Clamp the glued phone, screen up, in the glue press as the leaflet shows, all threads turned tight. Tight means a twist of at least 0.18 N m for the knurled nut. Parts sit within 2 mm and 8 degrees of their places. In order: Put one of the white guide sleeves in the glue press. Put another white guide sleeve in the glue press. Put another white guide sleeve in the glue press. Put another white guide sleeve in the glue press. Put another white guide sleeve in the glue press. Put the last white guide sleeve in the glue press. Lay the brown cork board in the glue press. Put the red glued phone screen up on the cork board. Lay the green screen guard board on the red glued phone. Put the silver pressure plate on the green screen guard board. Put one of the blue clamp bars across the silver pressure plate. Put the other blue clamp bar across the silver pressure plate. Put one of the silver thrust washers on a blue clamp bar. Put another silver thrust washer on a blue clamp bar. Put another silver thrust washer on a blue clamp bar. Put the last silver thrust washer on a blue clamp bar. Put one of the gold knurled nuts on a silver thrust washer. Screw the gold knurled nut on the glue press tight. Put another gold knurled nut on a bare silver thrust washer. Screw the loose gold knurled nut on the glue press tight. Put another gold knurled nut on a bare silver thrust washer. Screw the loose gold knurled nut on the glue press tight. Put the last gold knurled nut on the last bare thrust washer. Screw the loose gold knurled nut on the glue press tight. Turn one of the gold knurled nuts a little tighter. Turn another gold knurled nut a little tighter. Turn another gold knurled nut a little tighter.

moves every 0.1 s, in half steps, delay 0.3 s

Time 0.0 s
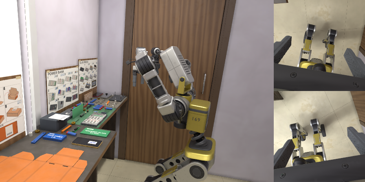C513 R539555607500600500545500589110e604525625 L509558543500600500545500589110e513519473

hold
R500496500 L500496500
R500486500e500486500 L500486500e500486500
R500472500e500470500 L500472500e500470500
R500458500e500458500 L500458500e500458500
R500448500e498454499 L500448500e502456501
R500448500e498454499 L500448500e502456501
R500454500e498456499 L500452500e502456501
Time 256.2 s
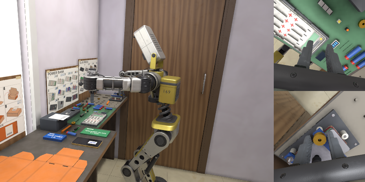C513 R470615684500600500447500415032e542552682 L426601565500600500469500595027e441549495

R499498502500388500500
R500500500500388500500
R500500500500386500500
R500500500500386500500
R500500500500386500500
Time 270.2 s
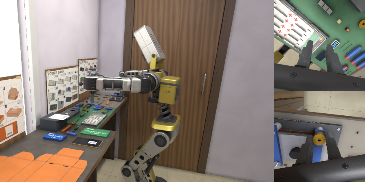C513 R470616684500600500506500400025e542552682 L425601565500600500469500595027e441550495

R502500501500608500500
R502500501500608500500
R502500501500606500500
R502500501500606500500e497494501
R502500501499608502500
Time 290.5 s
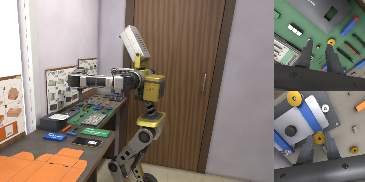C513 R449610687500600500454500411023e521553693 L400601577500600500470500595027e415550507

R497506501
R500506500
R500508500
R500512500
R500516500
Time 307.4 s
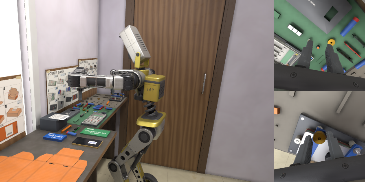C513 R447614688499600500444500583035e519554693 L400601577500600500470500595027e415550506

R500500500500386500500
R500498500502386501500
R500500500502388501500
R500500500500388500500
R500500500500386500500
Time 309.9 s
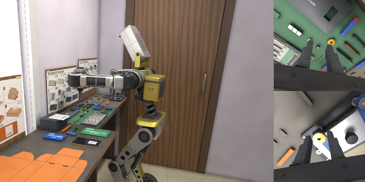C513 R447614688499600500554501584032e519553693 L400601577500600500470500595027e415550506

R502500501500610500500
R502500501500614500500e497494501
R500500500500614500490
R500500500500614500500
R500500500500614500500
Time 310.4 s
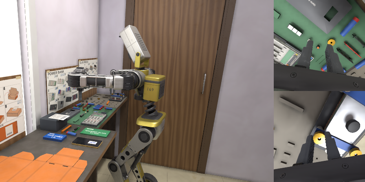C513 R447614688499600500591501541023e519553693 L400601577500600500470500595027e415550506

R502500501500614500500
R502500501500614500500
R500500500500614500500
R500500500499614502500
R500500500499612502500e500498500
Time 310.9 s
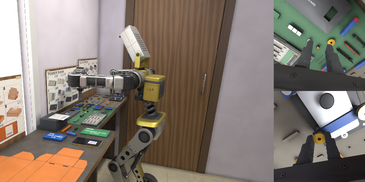C513 R447614688500600501581501442023e519553693 L400601577500600500470500595027e415550506

R500500500499612502500
R500500500500614500500
R500500500500614500500
R502500501500614500500e497496501
R501500503500614500500
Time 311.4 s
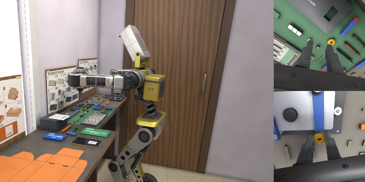C513 R447614688500600500492500400023e519553693 L400601577500600500470500595027e415549506

R501500503499614502500
R501500503499614502500
R501500503500614500500
R501500503500614500500
R501500503500614500500e500498500
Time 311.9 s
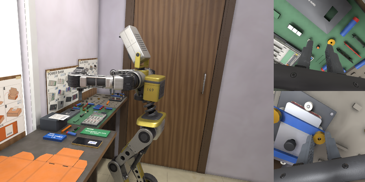C513 R447614688500600500410500457023e519554693 L400601577500600500470500595027e415550506

R502500501500614500500
R502500501500614500500
R502500501500614500500
R502500501499606502500
R502500501499568502500
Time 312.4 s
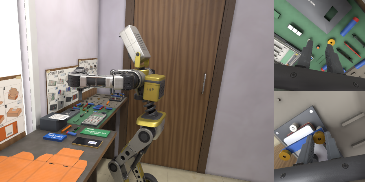C513 R447614688500600500417500556023e519554693 L400601577500600500470500595027e415550506

R502500501500526500500
hold
hold
R502500501501454498510e497492501
R502500501501408498509
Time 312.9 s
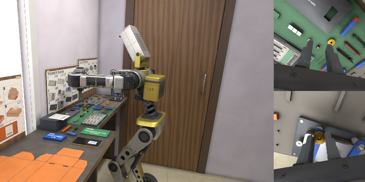C513 R447614688499600500465500594023e520555693 L400601577500600500470500595027e415550506

R500500500500386500500
R500498500500386500500
R500500500500386500500
R500500500500386500500
R500500500500386500500e500494500
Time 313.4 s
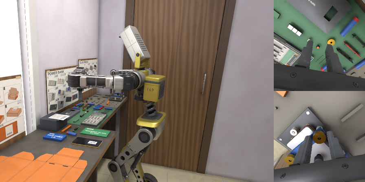C513 R447614688499600500416500554032e519554693 L400601577500600500470500595027e415550507

R500500500502388501500
R498500499502388501500
R500502500500386500500
R499500502500386500500
R500500500500386500500
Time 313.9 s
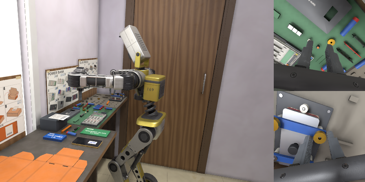C513 R447614688500600500410500456032e519553693 L400601577500600500470500595027e415550507

R500500500502386501500
R500500500502388501500e497494501
R500500500500388500500
R500498500500386500500
R500500500500386500500
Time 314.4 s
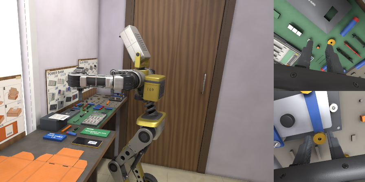C513 R447614688500600500493500400032e519554693 L400601577500600500470500595027e415550506

R500500500500388500500
R500500500500388500500
R500500500502386501500e497494501
R500500500502386501500
R500500500500386500500
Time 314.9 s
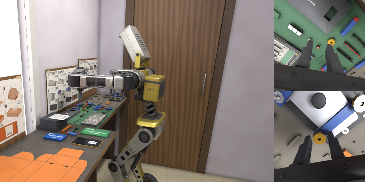C513 R447614688500600500582500443032e519554693 L400601577500600500470500595027e415550506

R500500500501386498500
R500500500501388498500
R500500500500388500500
R500500500500386500500
R500500500500386500500e500496500
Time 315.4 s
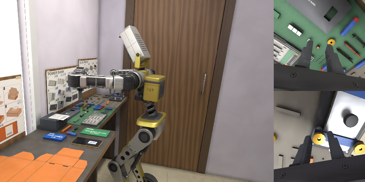C513 R447614688499600500591500542032e519553693 L400601577500600500470500595027e415550506

R500500500500394500500
R500500500500434500500
R500500500500482500484
R500500500500542500500
R500500500500588500500
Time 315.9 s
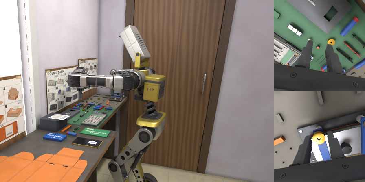C513 R447614688499600500516500599032e519553693 L400601577500600500470500595027e415550507

R502500501500610500500
R502500501500612500500e497494501
R502500501500614500500
R502500501500614500490
R502500501500614500500
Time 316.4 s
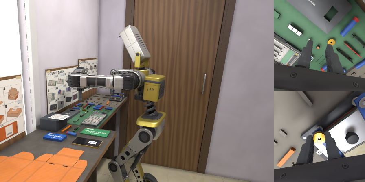C513 R447614688499600500568501573023e519553693 L400601577500600500470500595027e415550506

R502500501500614500500
R502500501500614500500
R502500501500612500500
R502500501500612500500e500498500
R502500501500614500500
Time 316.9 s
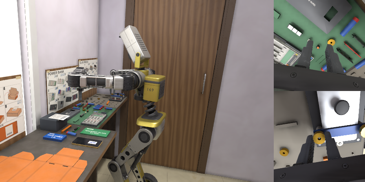C513 R447614688500600501598501479023e519553693 L400601577500600500470500595027e415550506

R502500501499614502500
R502500501499614502500
R502500501500614500500e500498500
R502500501498614499500
R502500501498614499500
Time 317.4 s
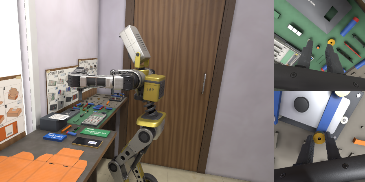C513 R447614688499600500532501405023e519554693 L400601577500600500470500595027e415550506

R502500501500614500500
R502500501500614500500
R502500501500614500500e497496501
R502500501500612500500
R502500501499612502500
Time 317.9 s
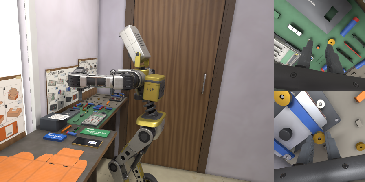C513 R447614688500600500434500424023e519554692 L400601577500600500470500595027e415550506

R502500501499614502500
R502500501500614500500
R502500501500614500500
R502500501500614500500e500498500
R502500501500614500500
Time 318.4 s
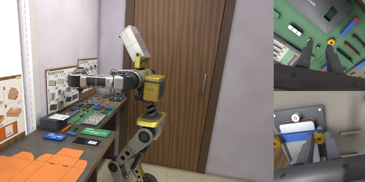C513 R447615688499600500402499518023e519554693 L400601577500600500470500595027e415550506

R502500501500606500500
R502500501500568500500
hold
hold
hold
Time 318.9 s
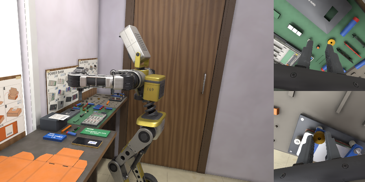C513 R447615688500600500460499592023e519554692 L400601577500600500470500595027e415550506

R502500501500454500510
R502500501500408500509
R500500500500388500500e497494501
R498500499500386500500
R498500499500386500500
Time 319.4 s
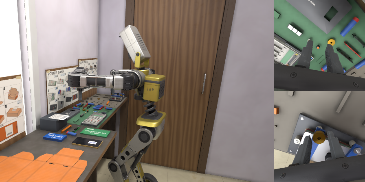C513 R448615688500600500445499584033e519555693 L400601577500600500470500595027e415550507

R498500499500386500500
R500500500500386500500
R500500500500388500500
R500500500500388500500e500496500
R500500500500386500500
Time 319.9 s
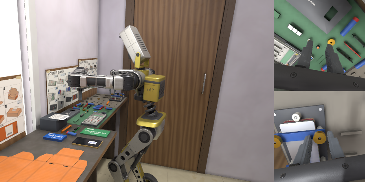C513 R447615688500600500400500495032e519554693 L400601577500600500470500595027e415550506

R499500502502386501500
R500500500502386501500
R500500500500388500500
R500500500500388500500e497492501
R500500500500386500500
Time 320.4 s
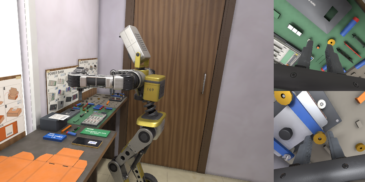C513 R447615688500600500453500412032e519554693 L400601577500600500470500595027e415550506

R500498500502386501500
R500500500500388500500
R500500500500388500500
R500500500500386500500
R500500500501386498500
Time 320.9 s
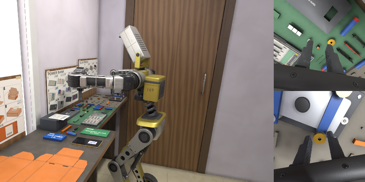C513 R447615688499600500552501415032e519553693 L400601577500600500470500595027e415550506

R500500500501386498500
R500500500500386500500e500496500
R500500500500388500500
R500500500500396500500
R500502500500432500500
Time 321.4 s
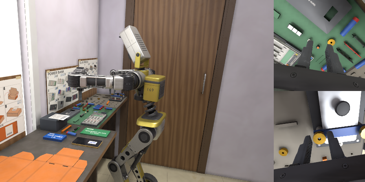C513 R447615688500600500600500501032e519554693 L400601577500600500470500595027e415550507

R500500500500482500484
R500500500500542500500
R502500501500588500500
R502500501500610500500e497494501
R502500501500614500500
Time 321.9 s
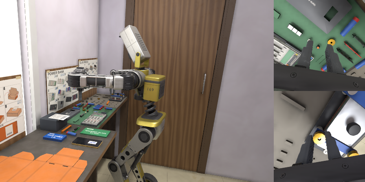C513 R447615688500600500584500554024e519553693 L400601577500600500470500595027e415550506

R500500500500614500500
R500500500500612500500
R500500500500612500490
R500500500500614500500
R500500500500614500500
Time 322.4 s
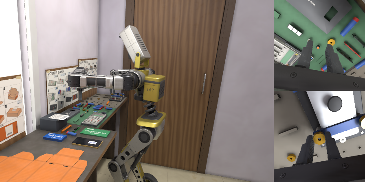C513 R447615688500600501591500459023e519553693 L400601577500600500470500595027e415550506

R500500500499614502500e497496501
R500500500499614502500
R499500502500612500500
R499500502500612500500
R499500502500614500500
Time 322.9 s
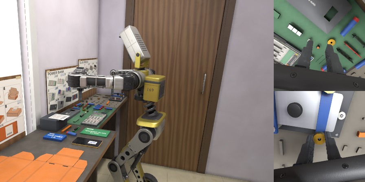C513 R447615688500600500511500401023e519553693 L400601577500600500470500595027e415550506

R499500502500614500500
R499500502500614500500
R501500503500614500500e500498500
R501500503500614500500
R501500503500614500500
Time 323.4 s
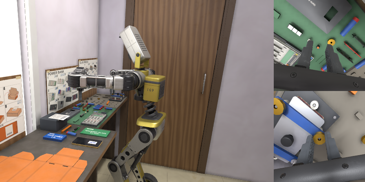C513 R447615688500600500420500439023e519554692 L400601577500600500470500595027e415550506

R501500503500614500500
R501500503500614500500
R501500503500614500500e502492501
R501500503500612500500
R501500503500606500500
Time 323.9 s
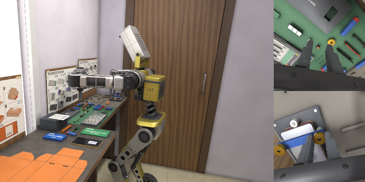C513 R447615688500600499407500538023e519554692 L400601577500600500470500595027e415550506

R503500502500568500500
R503500502500526500500
hold
hold
R502500501500500500511 L498496492
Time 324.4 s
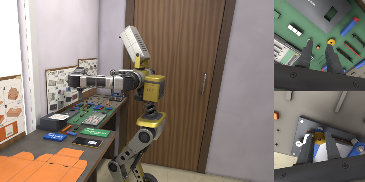C513 R447615688499600500464500593023e519554693 L400601577500600500470500595027e415550506

R502498501 L496488481
R502488501 L492476461
R499476497500498500500 L489468445
R491468482500494500500 L486460431
R482466462501488498500 L485456422
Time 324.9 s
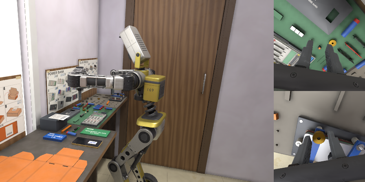C513 R447614688499600500465500594034e520554693 L400599574500600500470500596027e415550505

R470482434501480498500 L484454417
R461498414500474500500 L484454417
R456508403500470500500 L485458425
R456510403500470500500 L487464436
R456510403500470500500 L491474456
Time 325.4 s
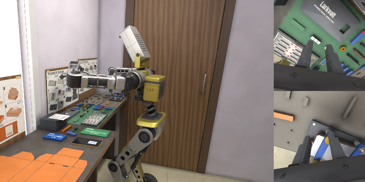C513 R443608678500600500455500589034e515552692 L396588555500600500470499595027e420546489

R456510403500472500500 L495484472
R455510405500472500500 L496494488
R455510405500470500500e428498457 L498498496
R456508403499470502500 Le501494498
R456506403499472502500
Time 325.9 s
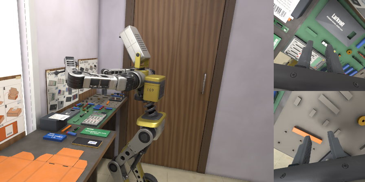C513 R431611652500600500432500574034e498554685 L394581542500600500470500596027e425544479

R455508405500472500500
R455510405500470500500
R456508403500470500500
R456508403500472500500
R456508403499472502500
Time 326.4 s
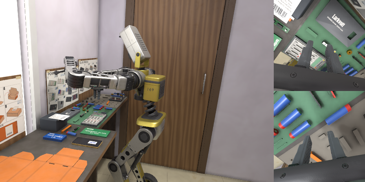C513 R419613626500600500415500553034e479554671 L393581542500600500470500595027e425543479

R455508405499472502500
R460508413499472502500
R466508422500476500500
R475508447500484500500
R487508469499492502500
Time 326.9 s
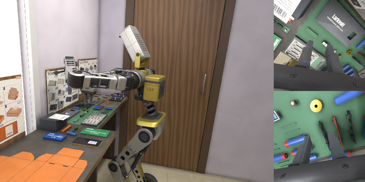C513 R408615601500600500404500529034e464556649 L393581542500600500470500595027e425543479

R493506488499496502500
hold
hold
hold
R501502503500496500500
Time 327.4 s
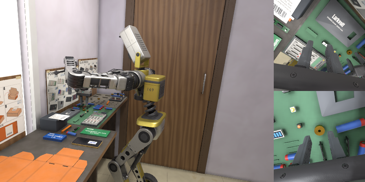C513 R403617591500600500402500518034e460557636 L393581542500600500470500595027e425543479

R500504500500492500500
R500508500500484500500
R501512498502476501500
R501514498502470501500
R499514497500466500500
R498518499500470500500
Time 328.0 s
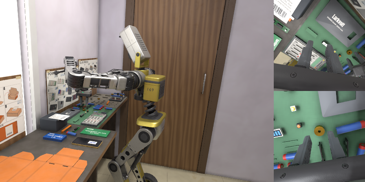C513 R403618591500600500401500511034e460557635 L393581542500600500470500595027e425543479

R499522497500478500500
R501524498500488500500
R501526498
R500524500
R500518500
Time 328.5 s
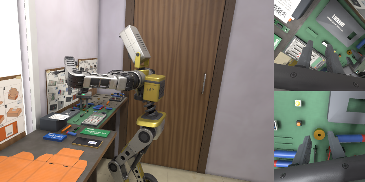C513 R403622590500600500401500485034e460559635 L393581542500600500470500595027e425543479

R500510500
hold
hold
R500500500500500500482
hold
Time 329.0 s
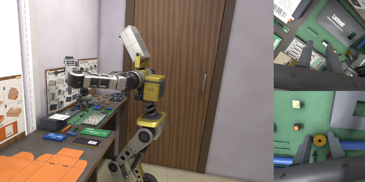C513 R403628590500600500401500484034e460562634 L393581542500600500470500595027e425543479

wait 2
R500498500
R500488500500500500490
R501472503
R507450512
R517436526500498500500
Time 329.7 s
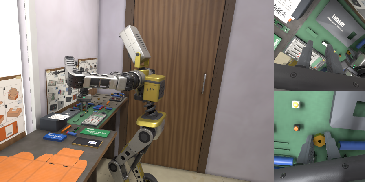C513 R403628590500600500401500484023e460562634 L393581542500600500470500595027e425543479

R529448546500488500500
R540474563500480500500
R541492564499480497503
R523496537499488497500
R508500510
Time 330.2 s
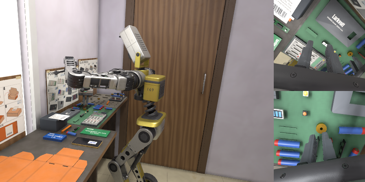C513 R407616595499600500402499480013e462556643 L393581542500600500470500595027e425543479

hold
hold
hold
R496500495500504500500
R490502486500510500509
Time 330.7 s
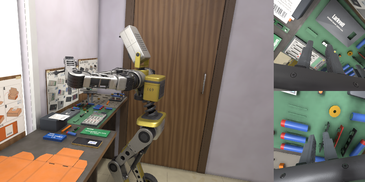C513 R412615604500600500404500471016e466555652 L393581542500600500470500595027e425543479

R482504473500520500500
R474504463500528500511
R470504458500532500500
R472506459500530500500
R481506471500522500500
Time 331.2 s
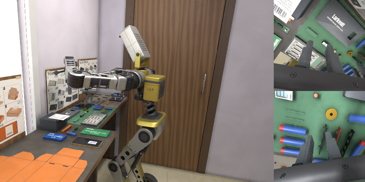C513 R410615601500600500402500478025e464555649 L393581542500600500470500595027e425543479

R488508485500512500500
hold
R498502499
hold
hold
